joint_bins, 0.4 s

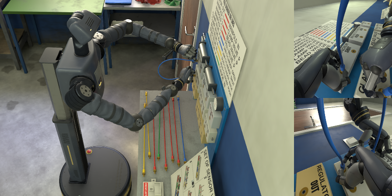R joints 48 -5 -58 64 -33 -1 34, 657 230 1049, 79 45 -41, -4 71 71, 10, tips 20 29 107, 18 64 109, 7 45 64, -10 42 57, -22 42 52. L joints 70 63 -78 92 21 23 25, 660 218 1163, 83 -40 -40, 0 71 -71, 8, tips 21 -30 107, 19 -61 107, 7 -44 63, -10 -42 56, -22 -42 51. Torso joints 759. Base. Camera 407 -1213 2197, -2 73 -68, 100 4 1

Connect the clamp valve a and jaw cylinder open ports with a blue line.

128 129 127 130 129 126 128 10 127 127 127 128 123 127 127 127 133 128 128 133 129 127 132 127 131 129 132 129 127 128 3 125 123 127 127 131 128 127 128 137 128 130 136 128 130 135 128 128 128 128
